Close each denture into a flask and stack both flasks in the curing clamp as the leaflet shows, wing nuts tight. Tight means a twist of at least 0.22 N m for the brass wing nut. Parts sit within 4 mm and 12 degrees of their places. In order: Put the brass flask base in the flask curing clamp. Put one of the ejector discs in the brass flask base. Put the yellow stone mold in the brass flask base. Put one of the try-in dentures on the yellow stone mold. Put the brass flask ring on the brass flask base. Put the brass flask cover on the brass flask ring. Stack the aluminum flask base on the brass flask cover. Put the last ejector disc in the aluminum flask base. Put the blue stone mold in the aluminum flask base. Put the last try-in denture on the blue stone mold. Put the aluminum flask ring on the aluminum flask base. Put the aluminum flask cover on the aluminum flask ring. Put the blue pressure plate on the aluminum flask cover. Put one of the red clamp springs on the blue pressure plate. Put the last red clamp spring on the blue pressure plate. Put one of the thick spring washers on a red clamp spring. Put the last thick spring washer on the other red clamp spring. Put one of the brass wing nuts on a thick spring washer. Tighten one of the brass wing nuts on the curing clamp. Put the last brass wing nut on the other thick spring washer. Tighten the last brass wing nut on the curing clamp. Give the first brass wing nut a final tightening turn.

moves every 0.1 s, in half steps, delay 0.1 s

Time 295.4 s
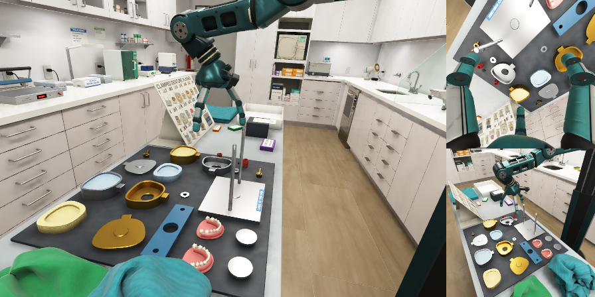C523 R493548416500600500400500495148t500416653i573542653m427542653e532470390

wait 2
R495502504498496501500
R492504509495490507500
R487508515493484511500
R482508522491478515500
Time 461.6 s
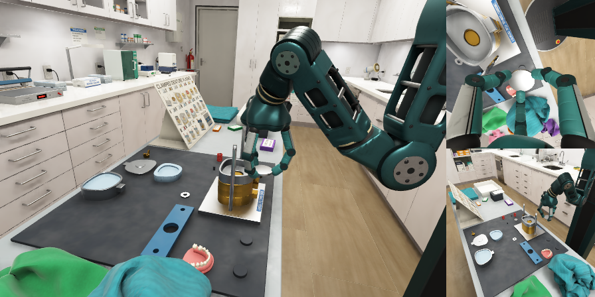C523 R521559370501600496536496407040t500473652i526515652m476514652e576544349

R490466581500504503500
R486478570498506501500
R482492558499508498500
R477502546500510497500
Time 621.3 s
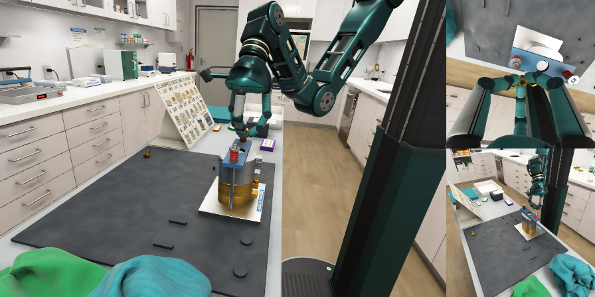C523 R511544382500600501544500590011t500489651i514508652m487507652e563531422

Ri461480467m539482466
Ri461480467m539482466
R500500500t501526482i461480467m539482466
Rt501526482i461480467m540482466
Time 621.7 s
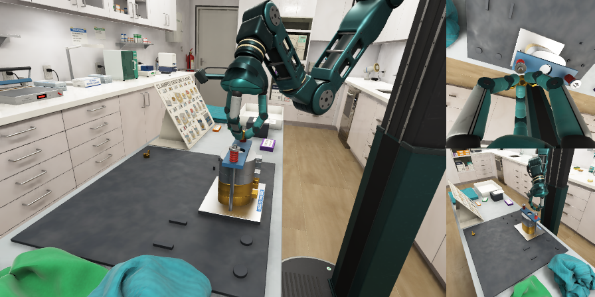C523 R510545380500600501543499590011t500489651i514508652m487507652e562529420

Rt501526482i461480467m540482466
Rt501526482i461480467m540482466
Rt501526483i461480467m540482466
R496500501t501526483i461480467m540482466
R492502499t501526483i461480467m540482466
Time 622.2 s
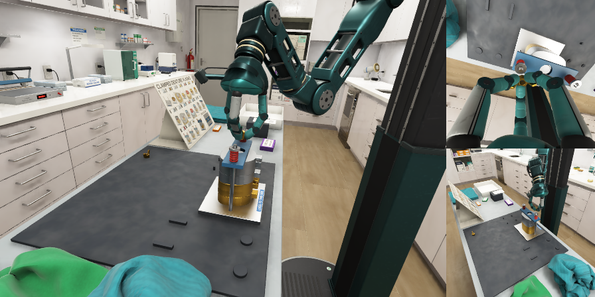C523 R510545380500600501543499590011t500489651i514508652m487507652e562529420

R490502497t501526483i461480467m540482466
R492504496502500499500t501526483i461480467m540483466
R492504496t501526483i461480467m540483466
R492504496t501526483i461480467m540483466
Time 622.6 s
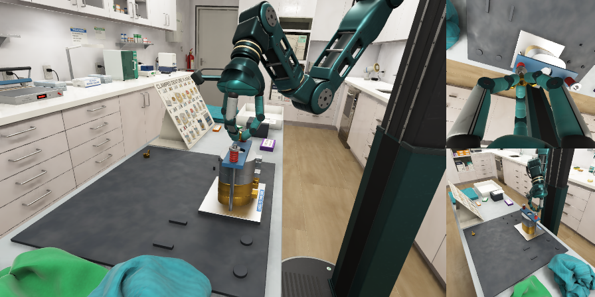C523 R508546379500600501543499590011t500489651i514508652m487507652e561529420

R493502498t501525483i461480467m540483466
R494502499i461480467m540483466
R497506500t501525484i461480467m540483466
R500508500t501525484i461480467m540483466
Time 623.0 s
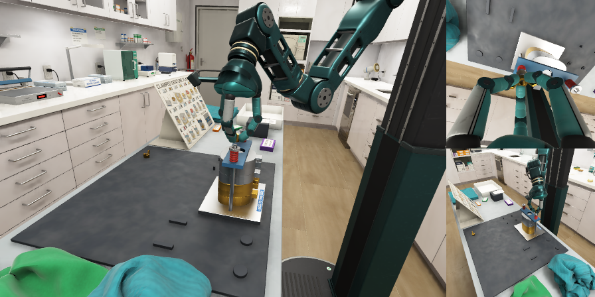C523 R506546379500600501543499590011t500489651i514508652m487507652e560528419

R501510502t501525484i461480467m540483466
R500510500t501525484i461481467m540483466
R500510500t501525484i461481467m540483466
R500508500t501525484i461481467m540483466
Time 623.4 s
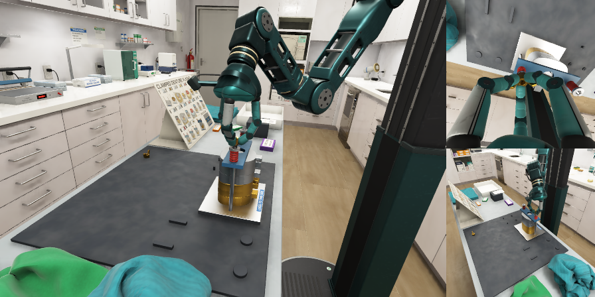C523 R506549379500600501543499590011t500489651i514508652m487507652e561529420

Rt501525484i461481467m540483466
Rt501525484i461481467m540483466
R500506500t501525484i461481467m540484466
Rt501525484i461481467m540484466
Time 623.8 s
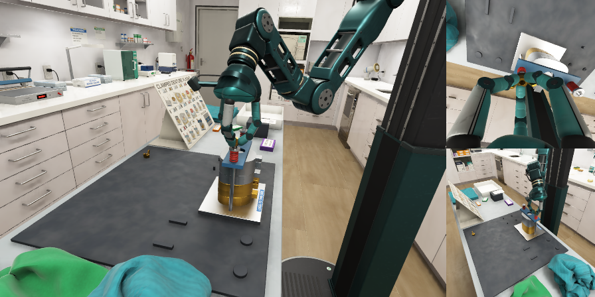C523 R506549379500600501543499590011t500489651i514508652m487507652e561529420

R501506502500502497500t501525484i461481467m540484466
R501504502500514497500t501524484i461481467m540484466
R500502500500530500500t501524484i461481466m540484466
R500502500500538500500t501524484i461481466m541484466
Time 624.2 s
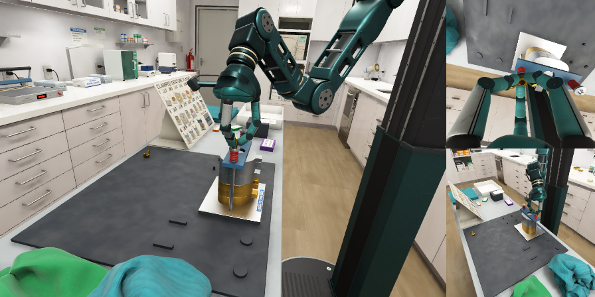C523 R506549379501600501549498587011t500489651i514508652m487507652e561529420

R501502502500536500500t501524485i461481467m541484466
R502498499500524500500t501524485i461481467m541484466
R502494499t501524485i461481467m541484466
Rt501523485i460481466m541484466
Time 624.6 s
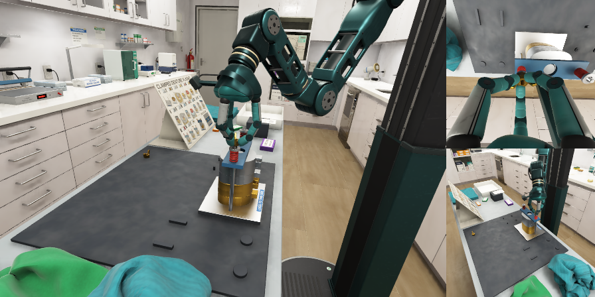C523 R506548379501600501566498575011t500489651i514508653m487507652e563530419

R498496501t501523485i460481466m541484466
Rt501523485i460481466m541485466
Rt501523485i460481466m541485465
R500500500500498500500t501523485i460481466m541485465
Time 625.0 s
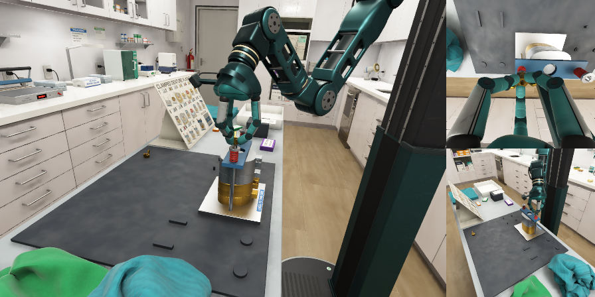C523 R506548379501600501566499575011t500489651i514508652m487507652e563529419

R502502499500484500500t501523485i460481466m541485465
R502502499500470500500t501523486i460481466m541485466
R499504498500462500500t501523486i460481466m541485466
R499504498500464500500t501523486i460481466m541485466
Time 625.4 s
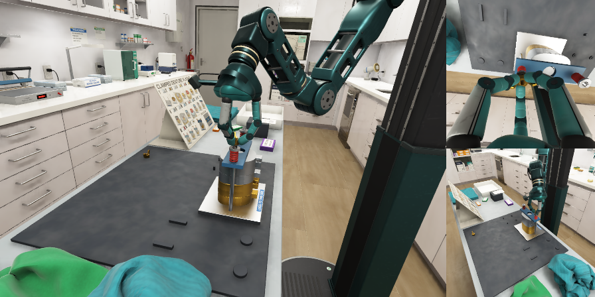C523 R506548379501600501555498584011t500489651i514508653m487507652e562529419

R500502500500478500500t501523486i460481466m541485466
Rt501522486i460481466m541485466
R500500500499498498500t501522486i460481466m541485466
Rt501522486i460481466m541485466
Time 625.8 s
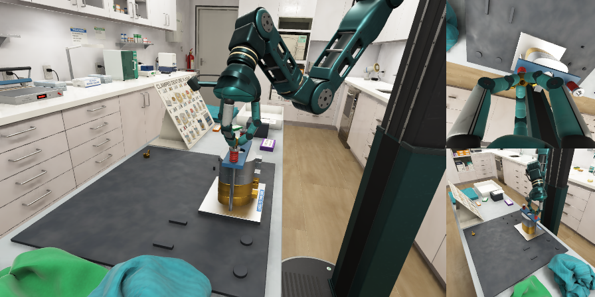C523 R506549379500600501543498590011t500489651i514508652m487507652e561529420

R500500500500500500500t501522486i460481466m541485465
Rt501522486i460481466m541486465
Rt501522486i460481466m542486465
Rt501522486i460481466m542486466
Rt501522487i460481466m542486466
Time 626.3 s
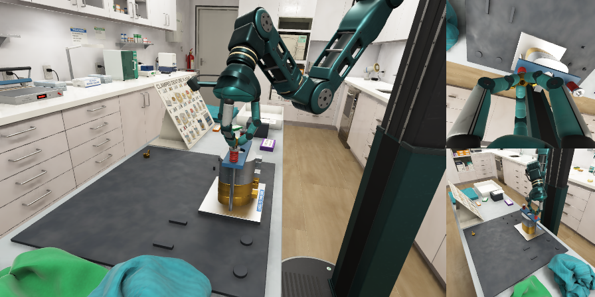C523 R506549379501600501542499591011t500489651i514508652m487507652e561529420

Rt501522487i460481466m542486466
R499502498t501522487i460481466m542486466
Rt502522487i460481466m542486466
R499502496t502522487i460481466m542486466
R501504494t502522487i460481466m542486466
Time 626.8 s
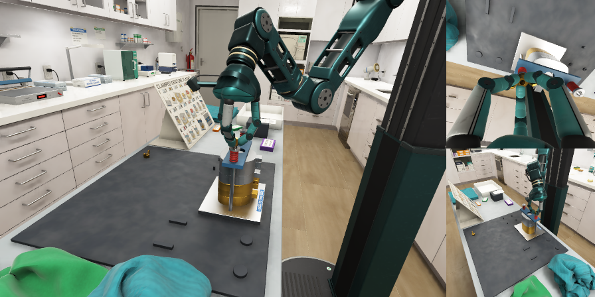C523 R506549379501600501542499591011t500489651i514508652m487507652e561529420

R505504496t502521487i460482466m542486466
R506502498t502521487i460482466m542487466
R507504499t502521487i459482466m542487466
R507504502t502521487i459482466m542487466
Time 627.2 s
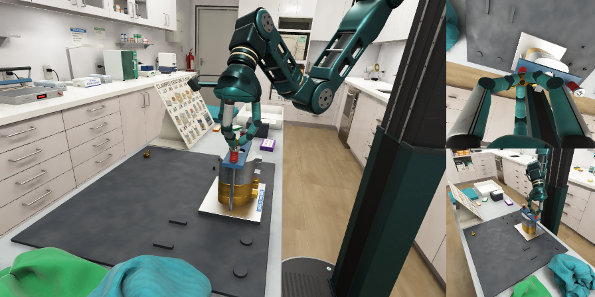C523 R506549379500600501542499591011t500489651i514508652m487507652e561529420

R502500503t502520487i459481466m542487466
R501500504t502520487i459481466m542487466
R501500507t502520487i459482466m542487466
R498500507t502520488i459482466m542487466
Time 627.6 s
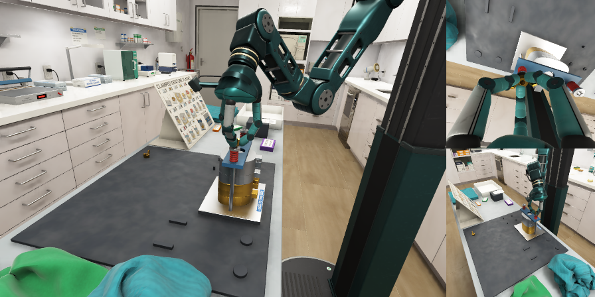C523 R507549379500600501542499591011t500489651i514508653m487507652e561529420

R495500507t502520488i459482466m542487466
R492500506t502520488i459482466m542487466
R491500505t502520488i459482466m542487466
R490500503t502520488i459482466m542487466
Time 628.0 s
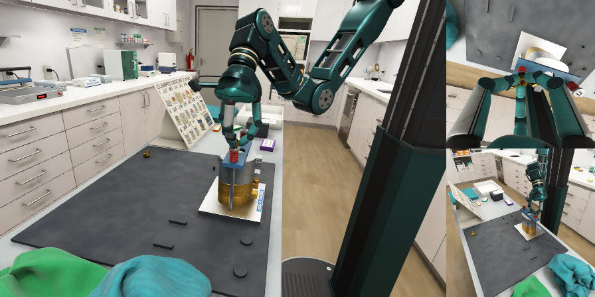C523 R507549379501600501542499591011t500489651i514508652m487507652e561529420

R490500500t502520488i459482466m543487466
R490500497t502520488i459482466m543488466
R492500496t502520488i459482466m543488465
R493500498t502519488i459482466m543488465
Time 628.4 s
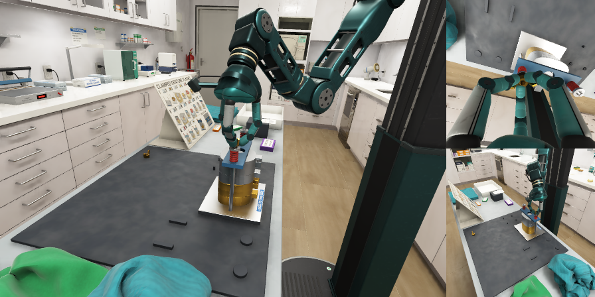C523 R507549379501600501542498591011t500489651i514508652m487507652e561529420

R496500501t502519488i459482465m543488465
Rt502519488i459482465m543488465
R496500501t502519488i459482465m543488465
Rt502519488i459482465m543488465
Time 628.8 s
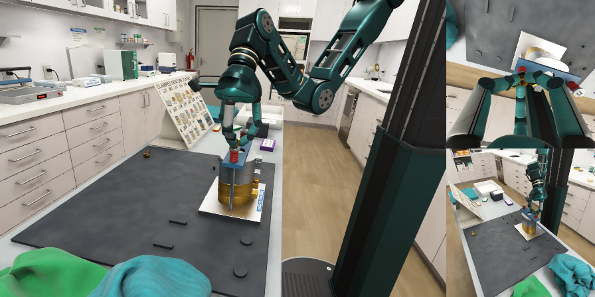C523 R507549379501600501542498591011t500489651i514508652m487507652e561529420

Rt502519488i459482465m543488465
Rt502519488i459482465m543488465
R496502501500508500500t502519489i459482466m543488466
R496502501500524500500t502519489i459483466m543488466
R496502501500536500500t502519489i459483466m543488466
R494502502500538500500t502519488i458483465m542488465
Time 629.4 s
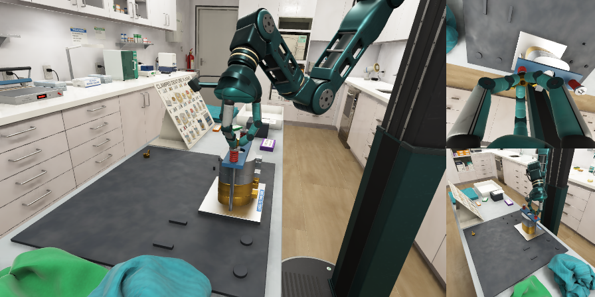C523 R507549379501600501549498587011t500489651i514508652m487507652e561529420

R497500502500530500500t502519488i458483465m542488465
R497494502500516500500t502519489i458483466m542488466
R497492502t502519489i458483466m542488466
Rt502519488i458483465m542488465
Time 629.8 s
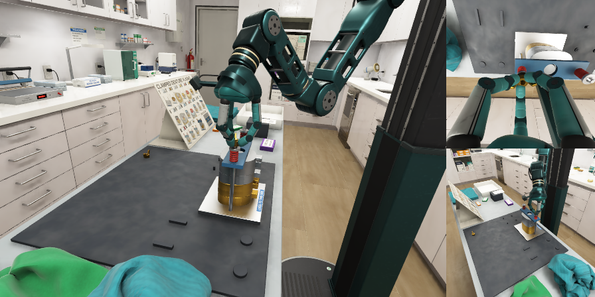C523 R507549379502600501565498576011t500489651i514508653m487507652e563530419

Rt502519488i458483465m542487465
Rt502519488i458483465m542487465
Rt502519489i458483465m542487466
R497496502t501510495i476490486m524491485
R497498502t500499500i499500500m501500500
R497500502498498501500i501500500m499500500
R500500503t500498500i501501500m499500500
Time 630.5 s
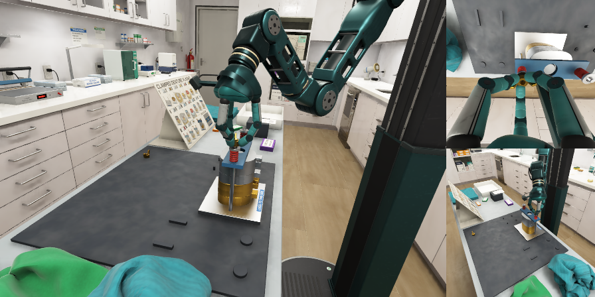C523 R506549379501600501566498576014t500488651i515509653m486508653e563530419

R501500504500498500500i501501499m500500499
R501498504500496500500t500498500i502501500m499500499
R501498504t500490500i507504499m493504499
R504496505t500481500i512507500m487507499
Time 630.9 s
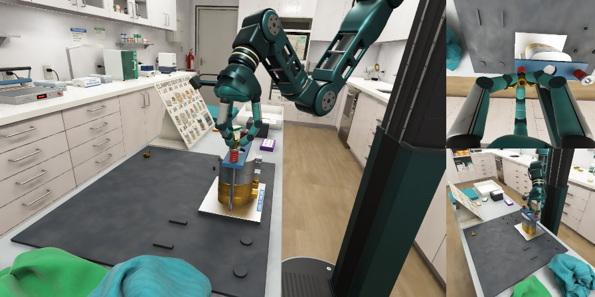C523 R506549380501600501564499577019t500485652i517510653m483510653e563530420

R504496505498498501500t500481500i512507499m484509499
R504496505498496501500t500488500i509505500m491505500
R504496505t500496501i504502500m496502501
R504498505500498500500
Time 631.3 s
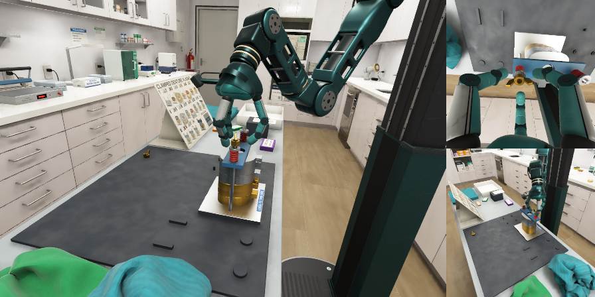C523 R507548381500600500562500578052t500466652i529517652m470518652e563530420

R504498505500498500500
R505498506500498500500
R503500508500498500500
R505500509500498500500
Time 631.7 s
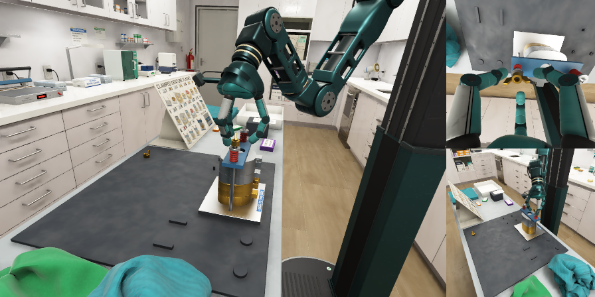C523 R508547382500600500561500579052t500466653i530517652m470517653e564531421

R500500516500498500500
R492500529
R494500541
R509500541
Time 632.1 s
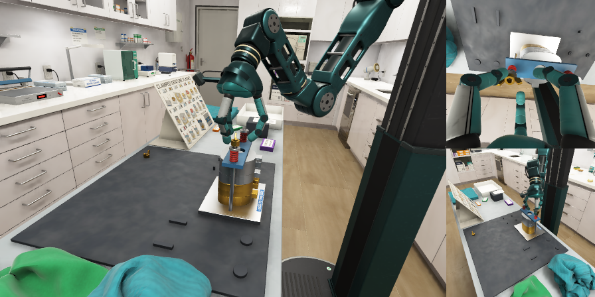C523 R507548386500600500561500580052t500466653i530517652m470517653e564531423

R527500532
R541500516
R543500497
R541500478t500502499
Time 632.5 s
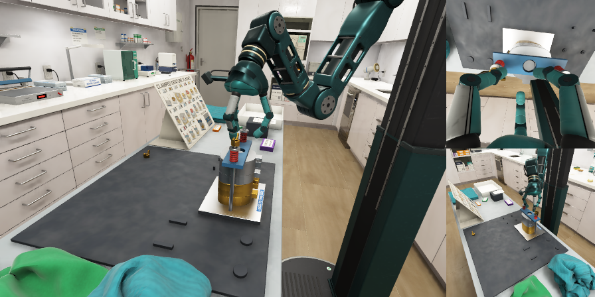C523 R513547392500600500561500579053t500464653i530517652m470517653e567534426

R527500463
R509500453
R487500454
R467502465
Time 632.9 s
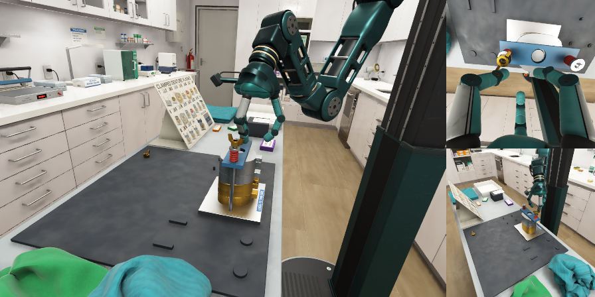C523 R517547385500600500561500579050t500468652i530517652m470517653e570535424

R455502485t500497501
R451502505
R463500527t500496501
R479500542
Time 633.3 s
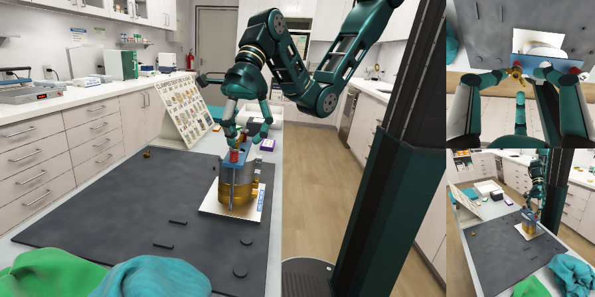C523 R509548382500600500560500580052t500466652i530517652m470517653e565531421

R499500547
R518500542
R535500528500500500500t500502500
R546500510t500504499
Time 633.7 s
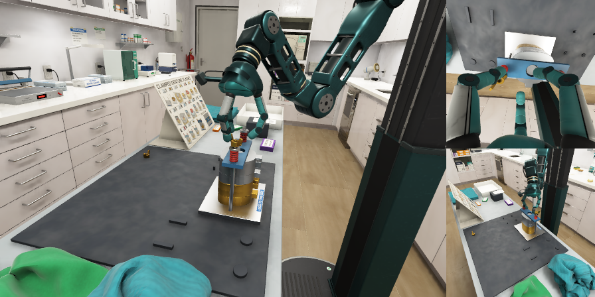C523 R509548391500600500561500580055t500461653i530517652m470517653e565533425

R545502490t500505499
R539502469t500506499
R521500456
R502500450
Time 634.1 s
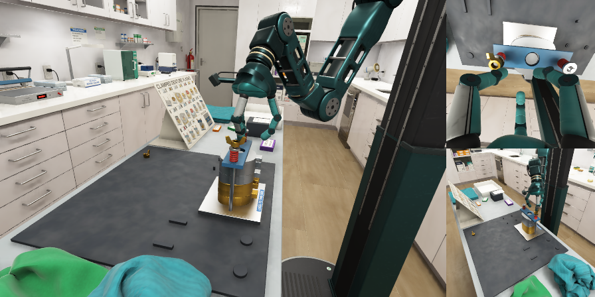C523 R517548389500600500561500579051t500467652i530517652m470517653e570535426

R478500456
R459500471t500497500
R452502494t500496501
R455502517t500496501
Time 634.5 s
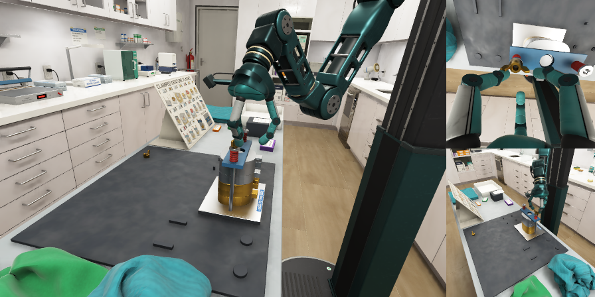C523 R512548381500600500560500580050t500469652i530517652m470517653e567533422

R468500533t500496501
R487500545
R500500538t500499500
R502500522
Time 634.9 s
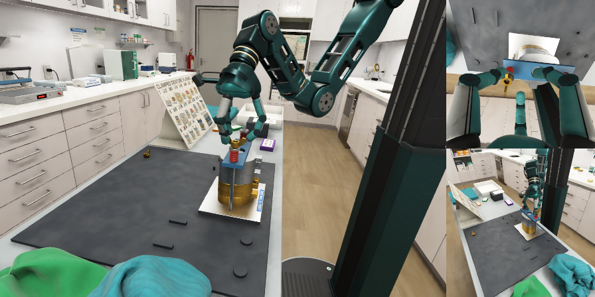C523 R507548388500600500560500580054t500463653i530517652m470517653e564532424

Rt500502499
Rt500503499
Rt500504499
R511500507
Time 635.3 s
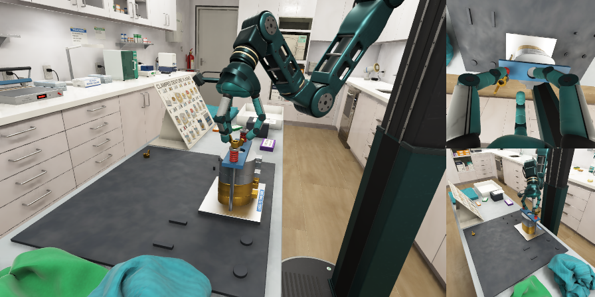C523 R507548389500600500560500580054t500463653i530517652m470517653e564532425

R526500517t500504499
R541500516t500505499
R547500501
R544500481t500505499
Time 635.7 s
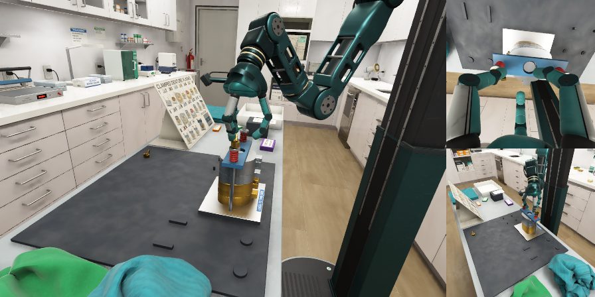C523 R512548392500600500561500580053t500464652i530517652m470517653e567534427

R530500464
R510500454t500502500
R489500453t500499501
R470502465t500497501
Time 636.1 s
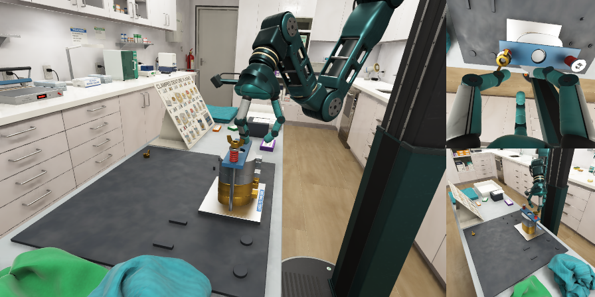C523 R517548385500600500561500580048t500471651i530517652m470517653e570535424

R455502482t500495501
R452502504t500494501
R460500524t500494501
R475500540
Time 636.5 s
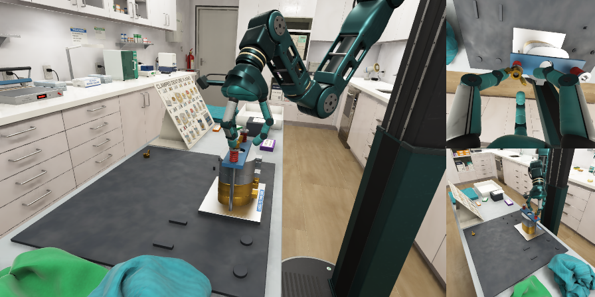C523 R509549382500600500560500580051t500467652i530517652m470517653e565532422

R494500548t500498501
R516500543
R535500531
R544502514t500504499
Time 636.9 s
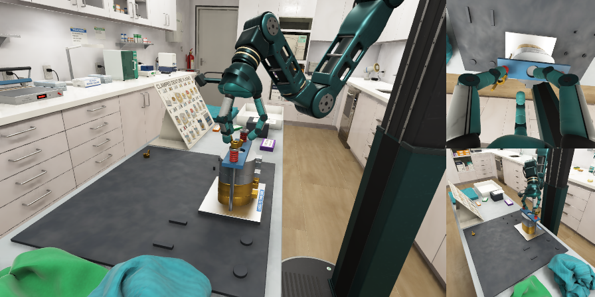C523 R509548391500600500560500580055t500461654i530517652m470517653e565533426

R545502493t500505499
R539500472t500506499
R524500456
R505500451
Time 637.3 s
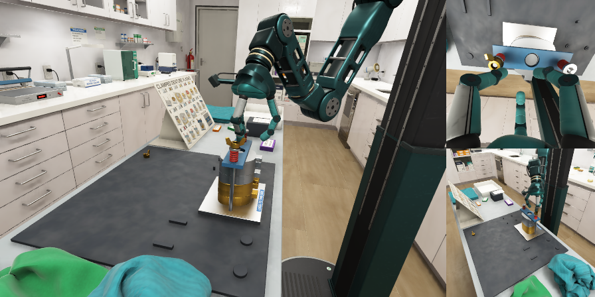C523 R516549389500600500561500579052t500466653i530517652m470517653e570535426

R484502454
R465500469
R453502491t500497500
R453500514t500496500
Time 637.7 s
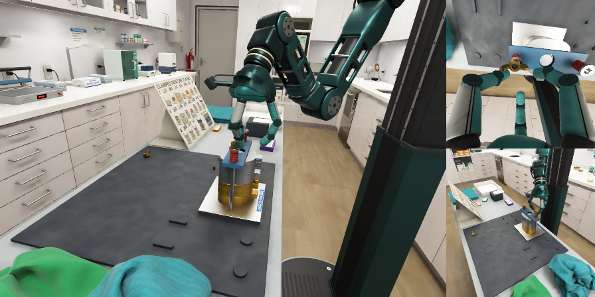C523 R513549381500600500560500580050t500469652i530517652m470517653e568533422

R463500531t500496500
R484500541t500497500
R506500546
R525500539
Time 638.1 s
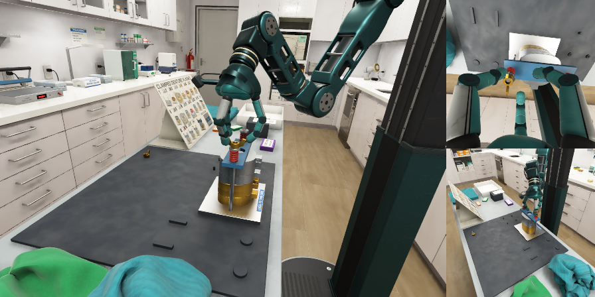C523 R507549387500600500560500580054t500463652i530517652m470517653e564532424

R538500526t500502500
R545502505t500504500
R544502485t500506500
R540500466t500507499
